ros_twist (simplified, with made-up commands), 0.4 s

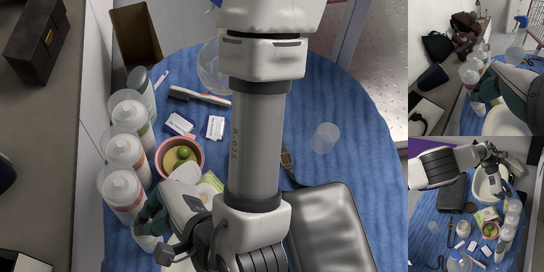R 636 -703 185, 5 -63 -77, -98 10 -14, 0, tips 15 35 126, 18 44 123, 6 43 74, -10 40 66. Camera 799 -630 880, -38 5 -92, 14 99 0

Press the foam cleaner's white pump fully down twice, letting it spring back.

twist: {linear: {x: 0.011, y: 0.007, z: 0.127}, angular: {x: 0.00, y: 0.00, z: 0.00}}
gripper: {position: 0.019}
thumb: {thumb_x: 0.001, thumb_y: -0.058, thumb_z: 0.001}
index: {index_x: -0.002, index_y: 0.043, index_z: 0.000}
middle: {middle_x: 0.000, middle_y: 0.000, middle_z: 0.000}
ring: {ring_x: 0.000, ring_y: 0.000, ring_z: 0.000}
